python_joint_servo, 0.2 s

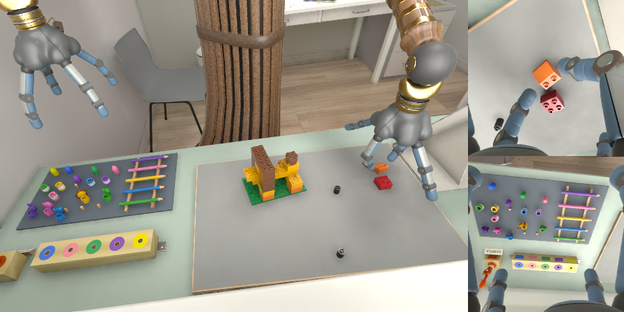R joints 35 43 -88 100 43 -98 -30, 585 -39 269, 0 0 -100, 0 100 0, 195, tips 0 -110 179, 109 0 179, 0 109 179, -109 0 179. L joints -41 -43 63 87 41 -70 -64, 197 674 53, 0 -1 -100, -83 56 0, 49, tips 0 34 179, 144 0 159, 0 -34 179, -146 0 158. Torso joints 612. Base. Camera 807 642 595, -55 -45 -71, -56 82 -9
right.servo_j([0.619, 0.747, -1.539, 1.744, 0.756, -1.718, -0.523])
right.gripper.move(0.195)
right.move_thumb(0.000, -0.110, 0.179)
right.move_index(0.109, 0.000, 0.179)
right.move_middle(0.000, 0.109, 0.179)
right.move_ring(-0.109, 0.000, 0.179)
left.servo_j([-0.724, -0.756, 1.098, 1.518, 0.717, -1.219, -1.122])
left.gripper.move(0.049)
left.move_thumb(0.000, 0.034, 0.179)
left.move_index(0.144, 0.000, 0.159)
left.move_middle(0.000, -0.034, 0.179)
left.move_ring(-0.146, 0.000, 0.158)
torso.move(0.612)
base.move(0.000, 0.000, 0.000)

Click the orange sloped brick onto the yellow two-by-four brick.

left.servo_j([-0.732, -0.745, 1.096, 1.490, 0.710, -1.198, -1.129])
left.gripper.move(0.041)
left.move_thumb(0.000, 0.030, 0.179)
left.move_index(0.146, 0.000, 0.158)
left.move_middle(0.000, -0.029, 0.179)
left.move_ring(-0.145, 0.000, 0.158)
